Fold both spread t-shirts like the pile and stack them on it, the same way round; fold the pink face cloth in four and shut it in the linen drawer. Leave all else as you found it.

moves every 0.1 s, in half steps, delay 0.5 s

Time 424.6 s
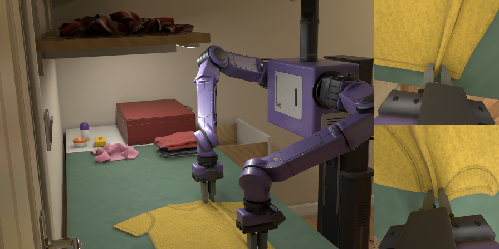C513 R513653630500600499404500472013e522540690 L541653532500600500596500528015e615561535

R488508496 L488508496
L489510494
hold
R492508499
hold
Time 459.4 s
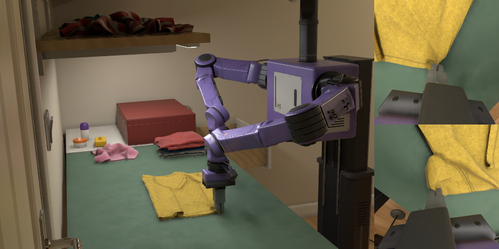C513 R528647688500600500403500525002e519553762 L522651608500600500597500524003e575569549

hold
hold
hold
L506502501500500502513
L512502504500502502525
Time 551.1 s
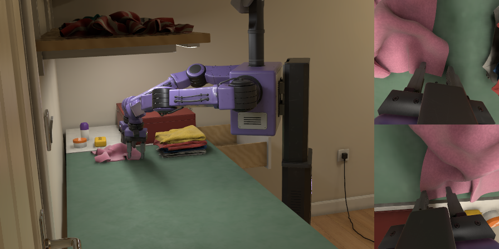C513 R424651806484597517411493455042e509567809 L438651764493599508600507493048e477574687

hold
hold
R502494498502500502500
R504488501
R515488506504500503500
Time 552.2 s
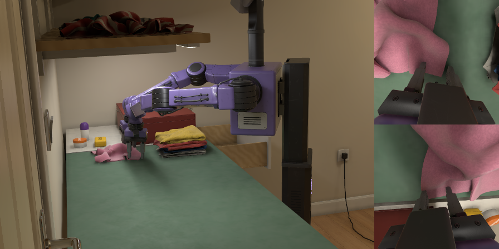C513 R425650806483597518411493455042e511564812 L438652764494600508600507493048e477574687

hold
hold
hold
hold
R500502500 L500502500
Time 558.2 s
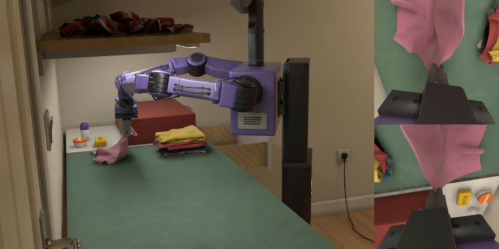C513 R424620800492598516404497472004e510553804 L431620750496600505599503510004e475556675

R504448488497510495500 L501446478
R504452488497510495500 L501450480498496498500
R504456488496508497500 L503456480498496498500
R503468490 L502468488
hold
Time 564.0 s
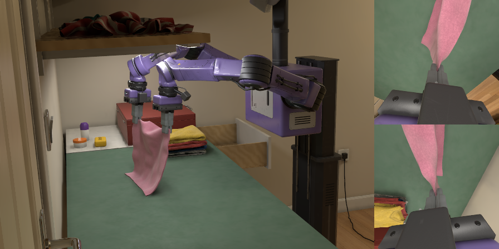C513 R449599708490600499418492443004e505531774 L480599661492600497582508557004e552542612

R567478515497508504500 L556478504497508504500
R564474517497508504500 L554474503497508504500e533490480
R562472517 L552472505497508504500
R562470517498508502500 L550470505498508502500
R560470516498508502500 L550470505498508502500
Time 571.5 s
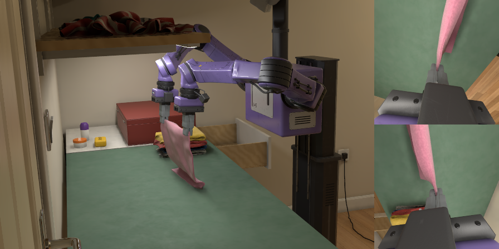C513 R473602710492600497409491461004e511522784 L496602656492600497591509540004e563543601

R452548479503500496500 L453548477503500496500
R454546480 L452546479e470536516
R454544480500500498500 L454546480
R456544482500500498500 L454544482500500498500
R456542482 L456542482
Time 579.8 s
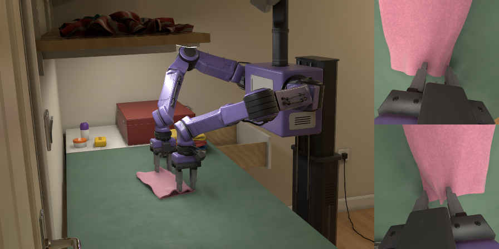C513 R471651711496600499408496460042e499543772 L495651656497600499592504540041e554566603

hold
hold
hold
R500490500 L500488500
R500478500 L500478500
R501466496 L498466502
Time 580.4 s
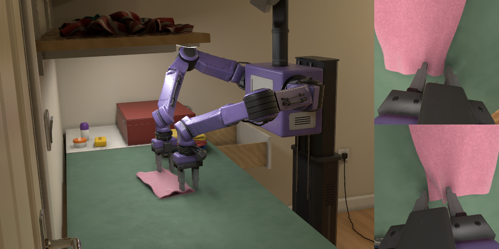C513 R473651712500600500408500460042e499544772 L497651657500600500592500540041e554566603

R499462494e505486509 L495462505
R499472494 L493470505
R499484496
hold
L500498500
hold
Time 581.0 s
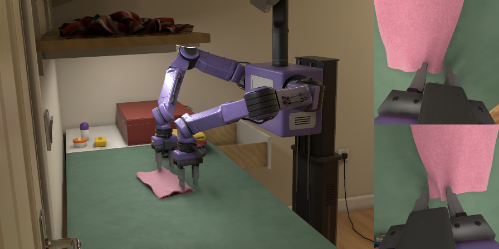C513 R473647711500600500408500460042e499542773 L497647657500600500592500540041e554565603

hold
R503498496500510498497 L500500500
R505496493501518496495 L498502500
R506494487501528494500 L496504499
R508494485499530494500 L496504499
R508494485499534494500 L496504499
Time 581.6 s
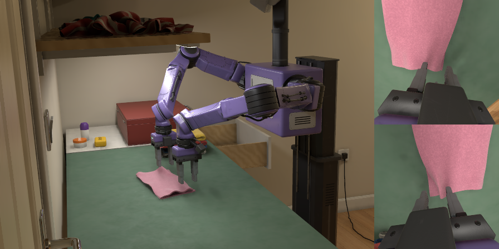C513 R473644711500600500408500460042e500541774 L496644658500600500592500540041e554562603

R508496485499536492495 L496504499
R508496485499536492500 L498506500
R510496483499538492497 L498506500
R511496481501538492500 L498506500
R511496481501540492497e500502486 L496506499
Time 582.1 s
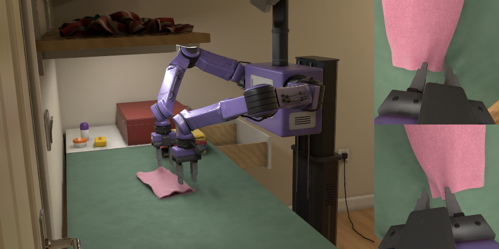C513 R474644708503600500403503476037e500540771 L495645658500600500592500540041e553563603

R511498481501540492500 L496506499
R511498481499540492497 L496506499
R511498481499542492500 L498506500
R511498481499542492497 L498506500
R511498481499542492500 L498506500
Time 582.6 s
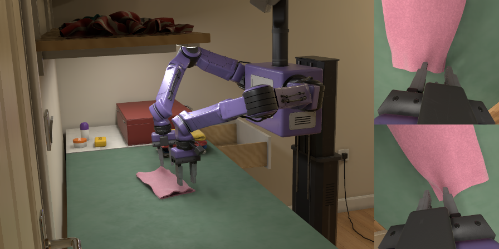C513 R476643705508600498400508502026e501539768 L495646658500600500592500540041e553563604

R513500482499542490497 L498506500
R513500482497542490500 L498506500e498510502
R513500480495542491496 L498506500e500508500
R513500478495542493500 L498506500e498510502
R513502476493540493497 L500506500
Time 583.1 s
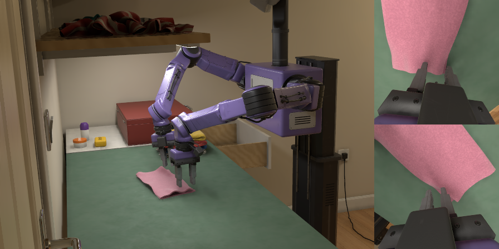C513 R478642701513599495406514530020e501539765 L494647658500600500592500540041e552564604

R514504474493540493500 L500506500
R512504473493540493500 L500506500
R511506475493540493500 L498506500
R511506477493540493497 L498506500
R513510482493538493500 L500506500
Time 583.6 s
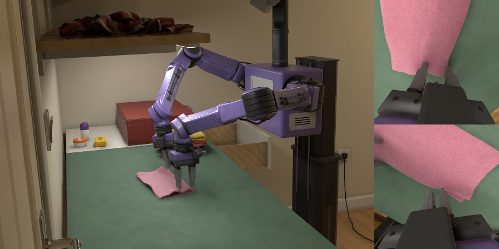C513 R480642698516598489418520553010e501539764 L494649658500600500592500540041e552565604

R510510483493536493495 L500506500
R508512487493534493500 L500506500
R506516489493534495500 L500506500500500500497
R505526493493532495500 L500506500
R505532495493530495500 L500506500
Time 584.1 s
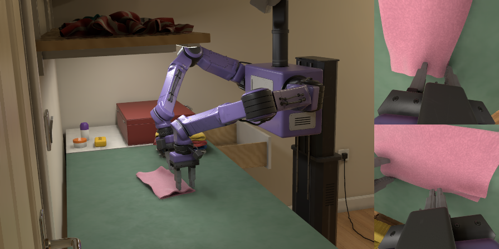C513 R483644693517596480436526572005e502538763 L494650657500600500592500540041e552566604

R502528498
R500516500498512498500
hold
R500502500500502500500
hold
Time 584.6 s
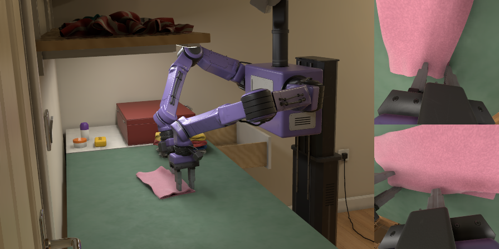C513 R484647690515595471456532584000e502538762 L494651657500600500592500540038e552566604

hold
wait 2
R494500503
R487502508
R481502518
R480502526
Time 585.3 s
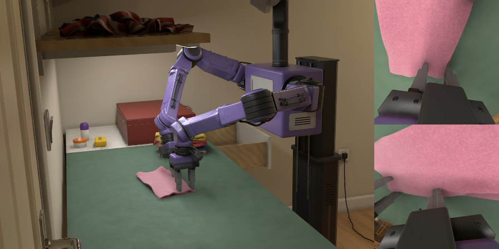C513 R484650690514594469463534586000e502540762 L494651657500600500592500540039e552567604

R482500530
R483500534
R483500534
R483502534
R485502534e493504533
R485500532
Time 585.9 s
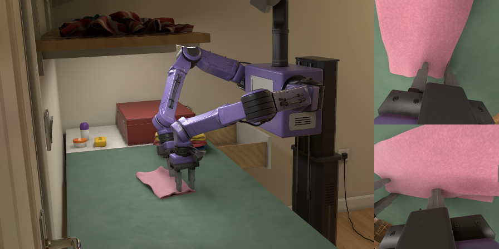C513 R482650693514594469463534586000e501540763 L494651657500600500592500540039e552567604

R490500525
hold
hold
hold
hold
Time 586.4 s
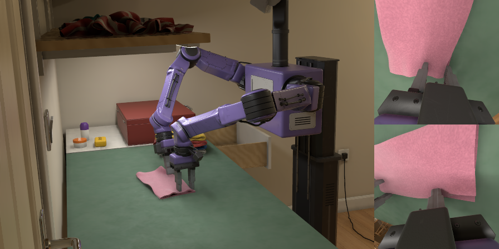C513 R478650699514594469463534586000e500540769 L494651657500600500592500540038e552567604

R497500508
R496500516
R495500523
R494500527
R492500527
R492502527
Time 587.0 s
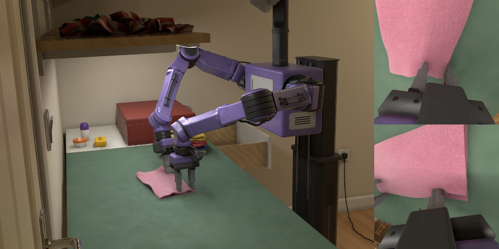C513 R477650702514594469462534586000e500541772 L494651657500600500592500540039e552566605

R493502521
R496502514500500500500
R499500506
hold
hold
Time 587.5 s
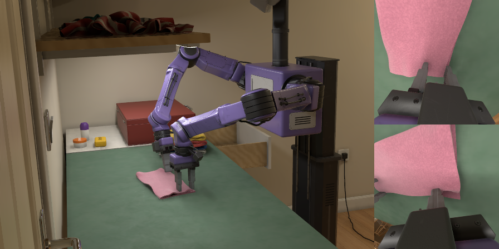C513 R476650706514594469462534586000e500540775 L494651657500600500592500540038e552566605

R501500506
R502500512
R506500517
R510500517
R512500518
R512500516
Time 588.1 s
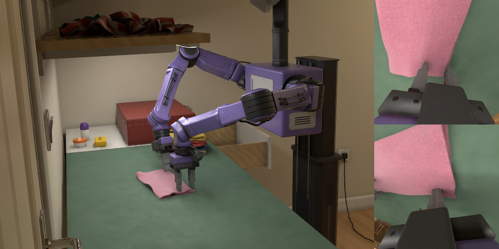C513 R476650708514594468462534586000e500540777 L494651657500600500592500540038e552566605

hold
hold
hold
hold
R502490502504500503510
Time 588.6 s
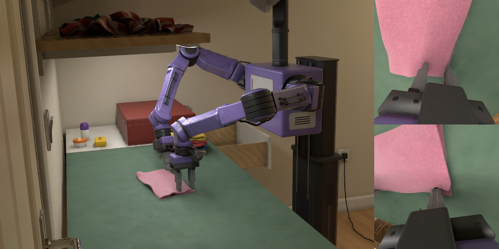C513 R477650711514594468462534586000e500539779 L494651657500600500592500540038e552566605

R502478502507500505514
R504470503511500506500
R502470502513500506512
R499472504515500506500
R494476503515500506512
R486480498515500506500
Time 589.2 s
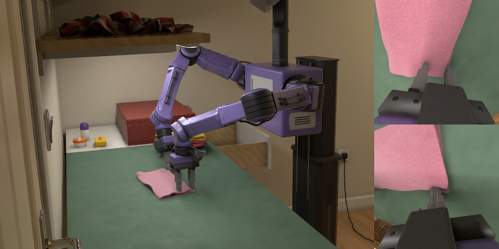C513 R478650713514594469462534586007e501538780 L494651657500600500592500540038e552566605

R481482493515500506510
R477486489515500506500
R478490487513500506500
R481494489
hold
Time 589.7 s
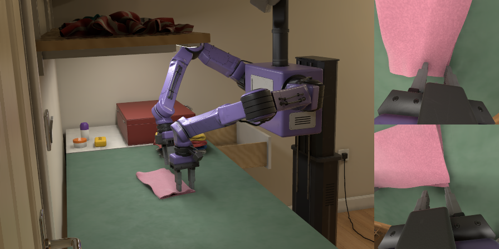C513 R478644713510597477461525589038e505531775 L494651657500600500592500540038e552566605

hold
hold
hold
L497480504500506500506
L497462510502514500500e502488498
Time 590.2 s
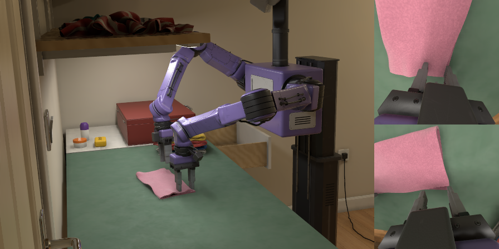C513 R474642711506599486460515591048e506529767 L494651657500600500592500540038e552566605

L494450513502524498500e502488498
L494454515504530499500
L492462515504534499500
L492468515504534499500
L492474515505534497503
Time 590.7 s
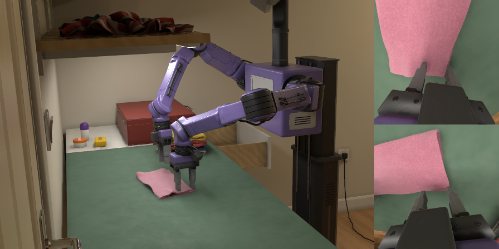C513 R473642711505599487460514591048e506529767 L494650658500600500592500539044e552566605

L492478517505534497500
L492484517505534497500
L492490515504530499500
L495496509504522499500
L497498506502512500500
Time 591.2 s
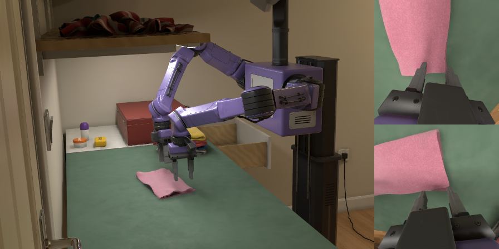C513 R473642711505599487460514591048e506529767 L492641661501600503599498517044e551564605

hold
hold
hold
R502500500
R506500501 B502500500
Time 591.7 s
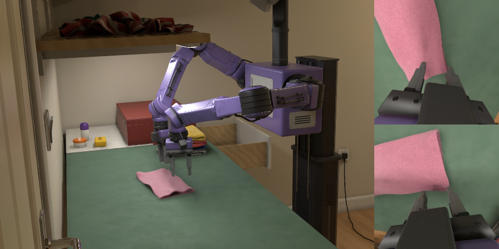C513 R473642711505599487460514591048e506529767 L491639663504600505600496498047e550564607

R510500503 B504500500
R514500504 B506500500
R517502506 B508500500
R521500507 B511500500
R527500510 B512500500
R531500510 B513500500
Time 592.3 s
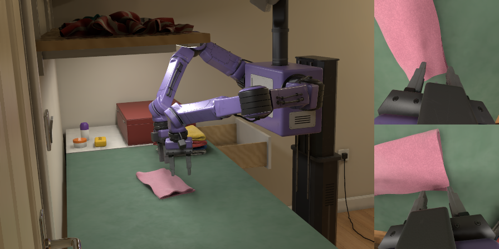C513 R473641711505599487460514591048e506529766 L490639663503600505600497497047e549564607

R535500511e513486508 B514500499
R537500511e513486506 B516500499
R539500511e513484506 B516500500
R539500511e514482502 B516500500
R541500512e514482502 B516500500
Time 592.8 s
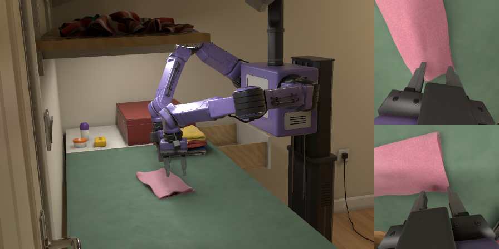C513 R472642711505599487460514591048e502526765 L484639662504600505600497498047e544564605

R541500512e516482500 B516500500
R539500511e514484500 B515500500
R537500511e514484500 B514500500
R535500511e512486500 B513500500
R533500511e512488500 B512500500
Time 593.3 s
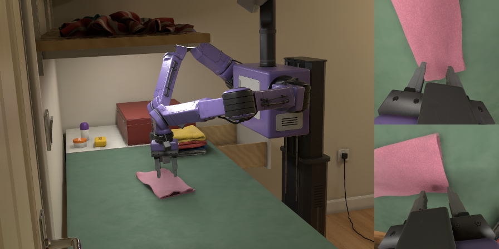C513 R472642711505599487460514591048e498523764 L477639660504600505600497497047e537564603

R527498510e510488499 B510500500
R523500507e508490499 B508500500
R517500506e506492499 B506500500
R514500504e506496499 B504500500
Re504498501
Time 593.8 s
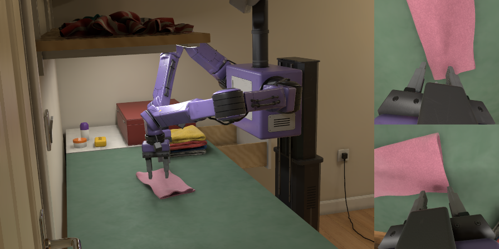C513 R472642711505599487460514591048e493520762 L470639657504600505600497497047e530564601

hold
hold
hold
hold
L498500502500508500500
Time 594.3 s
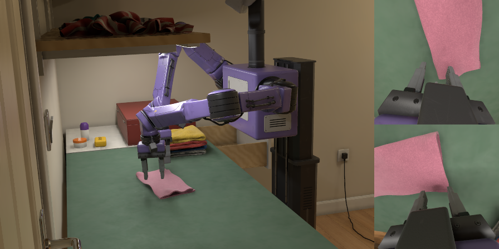C513 R473642711505599487460514591048e491518760 L466639656504600505600497497047e526564599

R500500500500500502500 L495500503500516498500
R500500500499500504500 L495500505500524498500
L493500509500528498500
R498500500497500504500 L492500513503530496500
R498500500497500504500 L490500517503532496500
R498500500497500504500 L489500521503534496500
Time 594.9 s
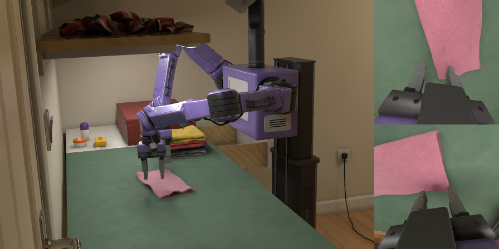C513 R473642711505599487460514591048e491518760 L466639656504600505600497495047e525564600

R498502500497500504500 L489498525500534498500e481516522
R498502500497500504500 L488498529500536498500e476514529
R498502500497500504500 L485500532500536498500
R498502500499500504500 L485500536502536498500
R498502500499500506500 L482500540503536496503
